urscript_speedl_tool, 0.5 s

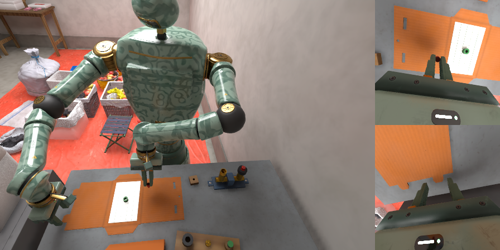R -399 675 249, 1 100 -1, 11 -1 -99, 48. L -113 640 361, 3 94 -35, -100 1 -4, 12. Base. Camera 709, 4 67 74, 100 -6 0

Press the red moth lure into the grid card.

speedl(in_tool([0.000, 0.000, 0.000, 0.00, 0.00, 0.00]), a=5) # right
rq_move(145) # right
speedl(in_tool([0.030, 0.138, 0.024, -0.20, 0.00, 0.54]), a=5) # left
rq_move(255) # left
set_base([0.000, 0.000, 0.000])
